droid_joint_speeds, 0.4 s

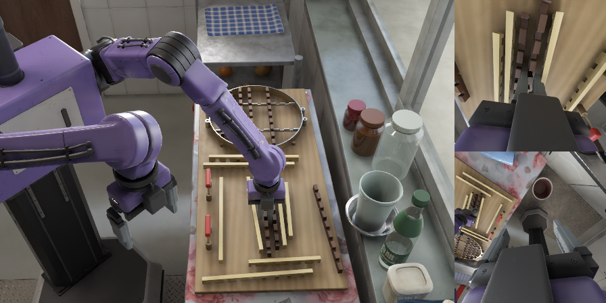R joints 132 5 62 60 98 116 -172, 539 -18 391, 0 0 -100, 0 -100 0, 94. L joints 123 -2 -17 91 36 -40 -64, 527 346 35, 1 2 -100, -71 -70 -2, 14. Torso joints 768. Base. Camera 971 -264 1074, -48 50 -73, 73 68 -1

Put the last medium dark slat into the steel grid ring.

[0.00, 0.00, 0.00, 0.00, 0.00, 0.00, 0.00, 0.00, -0.01, 0.00, 0.00, -0.01, 0.00, -0.02, 0.01, 0.85, 0.000, 0.000, 0.000, 0.000]
